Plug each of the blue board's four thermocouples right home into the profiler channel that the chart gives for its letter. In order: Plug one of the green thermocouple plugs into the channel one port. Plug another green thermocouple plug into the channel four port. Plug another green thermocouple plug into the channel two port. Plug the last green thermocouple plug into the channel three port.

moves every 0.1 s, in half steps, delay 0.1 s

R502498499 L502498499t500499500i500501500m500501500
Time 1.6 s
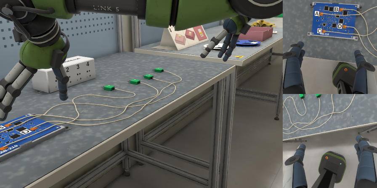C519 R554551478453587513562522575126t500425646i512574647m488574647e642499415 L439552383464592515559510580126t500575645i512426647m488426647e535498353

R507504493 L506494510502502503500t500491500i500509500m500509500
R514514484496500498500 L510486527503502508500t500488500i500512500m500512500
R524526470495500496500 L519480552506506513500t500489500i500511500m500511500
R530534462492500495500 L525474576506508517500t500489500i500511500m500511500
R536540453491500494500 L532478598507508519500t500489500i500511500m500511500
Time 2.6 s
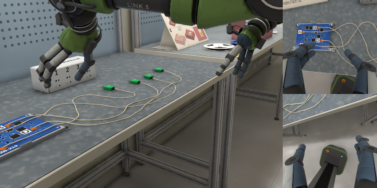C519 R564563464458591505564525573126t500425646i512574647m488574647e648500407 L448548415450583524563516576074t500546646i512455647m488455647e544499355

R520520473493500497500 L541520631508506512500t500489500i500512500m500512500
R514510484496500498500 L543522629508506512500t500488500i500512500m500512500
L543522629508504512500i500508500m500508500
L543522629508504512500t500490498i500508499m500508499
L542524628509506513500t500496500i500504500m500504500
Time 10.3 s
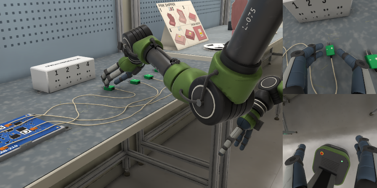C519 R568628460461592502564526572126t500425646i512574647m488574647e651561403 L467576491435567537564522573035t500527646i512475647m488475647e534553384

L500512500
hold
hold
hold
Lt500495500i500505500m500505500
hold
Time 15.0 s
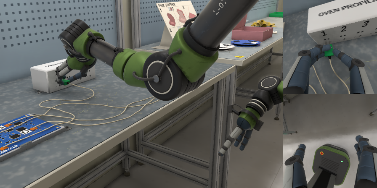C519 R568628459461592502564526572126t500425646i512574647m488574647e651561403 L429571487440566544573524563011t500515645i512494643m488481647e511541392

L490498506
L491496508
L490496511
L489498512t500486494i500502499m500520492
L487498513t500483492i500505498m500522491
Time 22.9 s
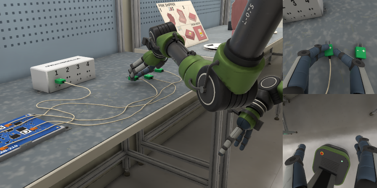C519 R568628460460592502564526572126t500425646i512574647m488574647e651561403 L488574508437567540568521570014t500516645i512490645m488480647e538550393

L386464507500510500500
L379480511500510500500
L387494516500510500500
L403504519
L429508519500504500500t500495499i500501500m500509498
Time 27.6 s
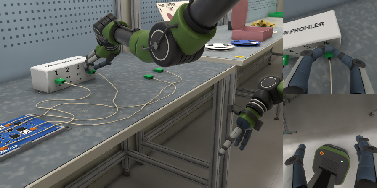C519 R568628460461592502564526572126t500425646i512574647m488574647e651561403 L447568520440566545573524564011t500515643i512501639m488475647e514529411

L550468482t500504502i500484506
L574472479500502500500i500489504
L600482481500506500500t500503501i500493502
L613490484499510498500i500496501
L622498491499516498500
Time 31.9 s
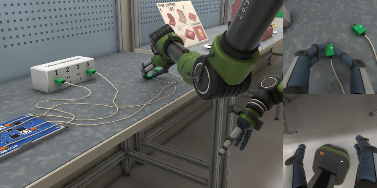C519 R568628460460592502564526572126t500425646i512574647m488574647e651561403 L503579523455567559588521543020t500519646i512483647m488482647e538546400

L499490498t500490495i500507497m500510496
L494482494t500494498i500502499m500511496
L481468486i500499501m500514496
L464462473500498500500
L440460458500496500500
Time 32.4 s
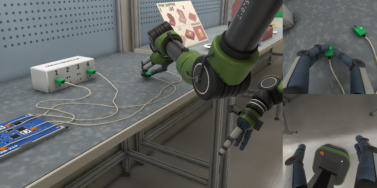C519 R568628460460592502564526572126t500425646i512574647m488574647e651561403 L501576521455567559588522543014t500516644i512490644m488481647e537546400

L418462446500492500500
L403468438500488500500
L397474435500484500500m500512496
L394482435500482500500t500495499i500499500m500511496
L392486439500482500500
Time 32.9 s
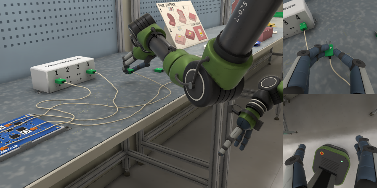C519 R568628460460592502564526572126t500425646i512574647m488574647e651561403 L482569510451567556584521549014t500517644i512490644m488481647e532548395

L390490440500482500500
L388494444500482500500
L387498449500484500500i500499501m500510497
L385504455498484501500
L395508465498488501500
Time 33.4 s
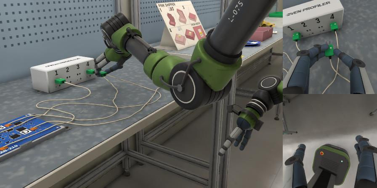C519 R568628460460592502564526572126t500425646i512574647m488574647e651561403 L457567498444567549577521560015t500517645i512489644m488482647e525547392

L407510477500490500500t500495499
L430510490t500494498
L452508500t500495499m500509497
L472506504
L484504505t500496499i500499500
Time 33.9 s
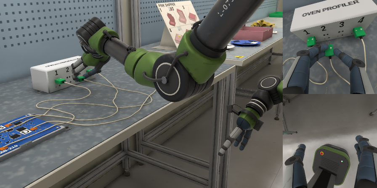C519 R568628460461592502564526572126t500425646i512574647m488574647e651561403 L439570494442567546574521564016t500518645i512488645m488482647e516543393

L492502503
L495500503m500508497
hold
L500498500
hold
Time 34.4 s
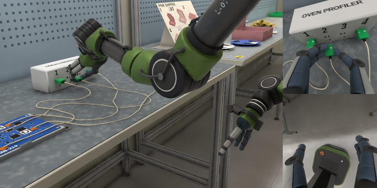C519 R568628460461592502564526572126t500425646i512574647m488574647e651561403 L437571495442567546574521564016t500518645i512487645m488482647e514541395

hold
L498496504498500504500t500492497i500503499m500511496
L493496507497498507500t500488495i500506498m500514495
L490496511
L491498508t500488495i500505498m500516494
L491496508t500489496
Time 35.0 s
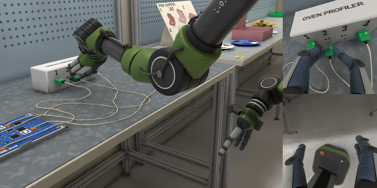C519 R568628460461592502564526572126t500425646i512574647m488574647e651561403 L436571497440566544573524564012t500516644i512492643m488481647e514540396

L490496506
L490496506
L491498508
L491498508
L490498511t500488496i500501500m500518494
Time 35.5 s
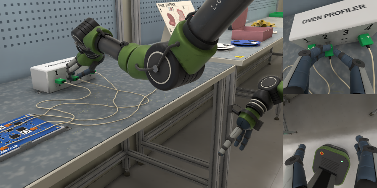C519 R568628459461592502564526572126t500425646i512574647m488574647e651561403 L434571498440566544573524564011t500516644i512494642m488481647e512538398

L487498513t500484494i500503499m500520492
L485498514t500481492i500505498m500523491
L485498514t500479490i500507497m500525489
L485496514t500477488i500508496m500528488
L484498515t500475487i500507496m500530486
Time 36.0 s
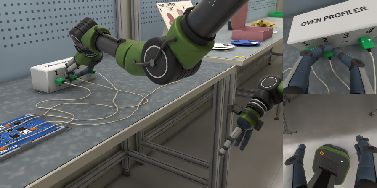C519 R568628459460592502564526572126t500425646i512574647m488574647e651561403 L432571500440567544573524564007t500514644i512500640m488481646e510535400

L483498514m500531486
L488496510t500474486i500502499m500529489
Lt500475486
hold
hold
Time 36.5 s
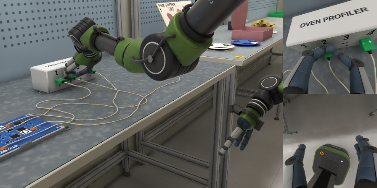C519 R568628459460592502564526572126t500425646i512574647m488574647e651561403 L431571501440567543573524564004t500512642i512504638m488479647e509534401

hold
L493496504t500482491m500524491
L500496500t500494498i500501500m500509498
L502494496t500501500i500499500m500499500
L506494494t500502500i500498500m500499500
L505490492t500502500i500497500m500499500
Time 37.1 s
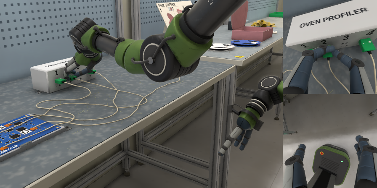C519 R568628460461592502564526572126t500425646i512574647m488574647e651561403 L431571501439566544573524564006t500513642i512504638m488477648e509535401

L506488491
L506480491
L507474493
L516470492m500502499
L531466492t500502501i500488504m500503499
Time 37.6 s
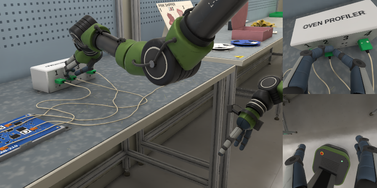C519 R568628460461592502564526572126t500425646i512574647m488574647e651561403 L432568500439566544573524564010t500515643i512501638m488476648e510536400

L558468501t500504502i500484506m500503499
L582474514i500484507
L604482528t500504502i500489505m500502500
L617490541
L621494551i500496501
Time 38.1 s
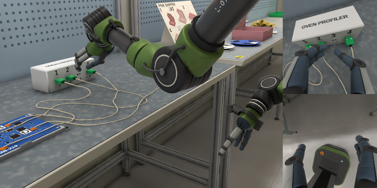C519 R568628459461592502564526572126t500425646i512574647m488574647e651561403 L445562501440566544573524564020t500519645i512484645m488479647e517540398

L621500555500498500500
L619502559
L619504559503498501500
L618504562503498501500
L616506563
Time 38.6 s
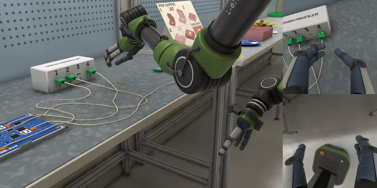C519 R568628460461592502564526572126t500425646i512574647m488574647e651561403 L471562514439566544572524565023t500520645i512480647m488480647e528542402

L615504564502498499500
L615506564502498499500
L614506567
L614510567501498502500
L614510567
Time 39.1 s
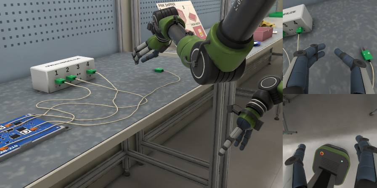C519 R568628460461592502564526572126t500425646i512574647m488574647e651561403 L496564528438566543571523567023t500520645i512480647m488480647e538540410

L610512565502498499500
L596510557
L577512546
L553510530
L534508519
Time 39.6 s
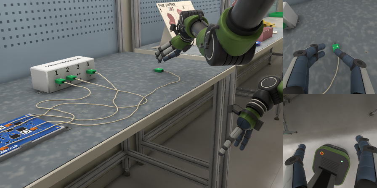C519 R568628460460592502564526572126t500425646i512574647m488574647e651561403 L518567542437565542570523568023t500520645i512480647m488480647e547532420

L518506510
L510504505
L506504501
hold
hold
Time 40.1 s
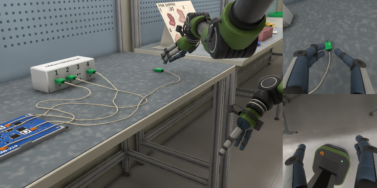C519 R568628460460592502564526572126t500425646i512574647m488574647e651561403 L523569545438566543570522568023t500520645i512480647m488480647e549529422

hold
hold
hold
L498498497
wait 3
L493502500501498502500t500505500i500496500m500496500
L485510503t500506500i500495500m500495500
L473520506500496500500
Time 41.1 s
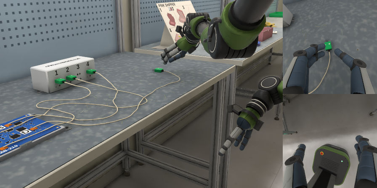C519 R568628460460592502564526572126t500425646i512574647m488574647e651561403 L523569545438566543570522568023t500520645i512480647m488480647e549529423

L469526508500496500500i500497500
L469530508502496499500
L475530509
L480526506
L486518504
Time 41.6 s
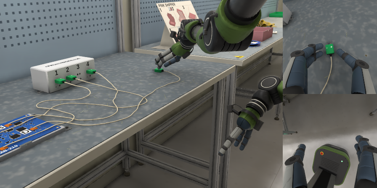C519 R568628460460592502564526572126t500425646i512574647m488574647e651561403 L517575547436565541568522570034t500526645i512475647m488475647e547525426

L493512500500500500500
L497506499
hold
hold
hold
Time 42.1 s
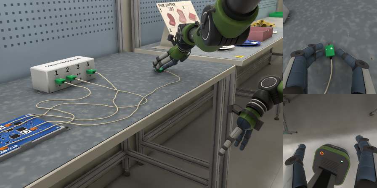C519 R568628460460592502564526572126t500425646i512574647m488574647e651561403 L515578548436565541568522570034t500526645i512475647m488475647e546522428

L500500496
hold
Lt500492500i500508500m500505500
Lt500490500i500510500
L501502497t500496500i500505500m500505500
Lt500496500i500505500m500505500
L501498497m500502500
Lt500492497i500507497m500507497
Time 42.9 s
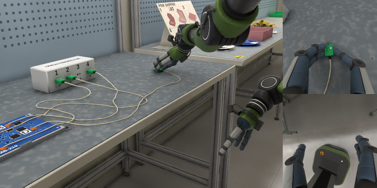C519 R568628460460592502564526572126t500425646i512574647m488574647e651561403 L515579548436565541568522570021t500518645i512482647m488479647e546522428

Lt500484493i500512495m500514495
Lt500488495i500508497m500511496
L498494497t500494498i500502500m500509497
L497486495t500497499i500498501
L489476486i500497501
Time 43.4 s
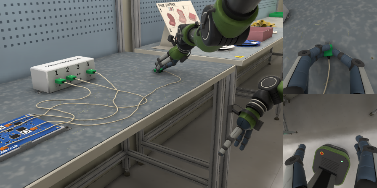C519 R568628460460592502564526572126t500425646i512574647m488574647e651561403 L515579548436565541568522570011t500514643i512493643m488479647e546522428

L474466474t500497499
L453460456t500496499
L432460439
L418464427500502500500t500494498i500501500m500510497
L409472421500504500500t500492497i500502499m500511496
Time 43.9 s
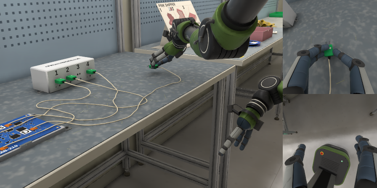C519 R568628460460592502564526572126t500425646i512574647m488574647e651561403 L510573543436565541568522570014t500516644i512490644m488480646e543530421

L405478418t500490496i500504499m500513496
L400482419500504500500t500489496i500504499m500514496
L400484419498504501500t500488495i500504498m500515495
L400488422498504501500t500491496i500502499m500515495
L398492423500504500500t500497500i500496502m500511497
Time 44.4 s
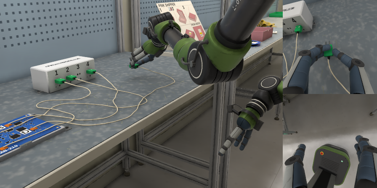C519 R568628460460592502564526572126t500425646i512574647m488574647e651561403 L487568525438565543570522568010t500514644i512494643m488479647e535541407

L396494427500504500500t500499500i500494502m500510497
L393498429500504500500t500499500m500509497
L391500434501504502500i500497501
L392504443i500498501m500507498
L401508457t500495498
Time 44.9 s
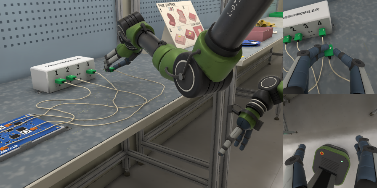C519 R568628460460592502564526572126t500425646i512574647m488574647e651561403 L464567510440565546573522565015t500516645i512489644m488480646e526544399

L418508472i500501500m500507498
L442510487498500501500
L463508498t500495499m500508498
L478506502
L488502503500500500500
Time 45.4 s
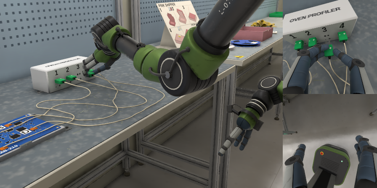C519 R568628460461592502564526572126t500425646i512574647m488574647e651561403 L447569504440565546573523564014t500516645i512489645m488480647e519541398

L494500502
L498500501t500496499
Li500499500m500508498
Lt500497499m500507498
hold
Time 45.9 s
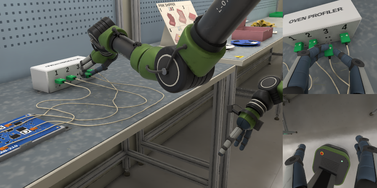C519 R568628460461592502564526572126t500425646i512574647m488574647e651561403 L445570505440565546573522564014t500516645i512489645m488480647e517540399

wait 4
L504498500
hold
hold
L502496499
hold
L500498500t500495498
L496500505499498503500t500490497i500504499m500511497
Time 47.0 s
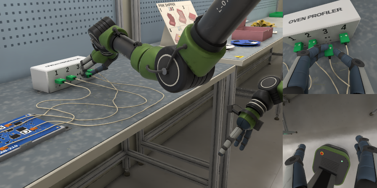C519 R568628460461592502564526572126t500425646i512574647m488574647e651561403 L445570505440565546573522564015t500516645i512489645m488480647e517540399

L492502510500496504500t500487494i500507497m500514495
L491502513499496503500t500487495m500515495
L492502510i500505498m500516494
L493500507i500502500m500517494
L492498505t500490496
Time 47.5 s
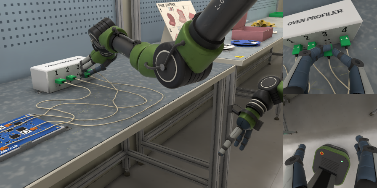C519 R568628460461592502564526572126t500425646i512574647m488574647e651561403 L443571507438565544571524566009t500513644i512495642m488479647e517538401

L490496506m500518494
L491498508
L489498509
L489498509
L487496513501500502500t500487495i500503499m500520493
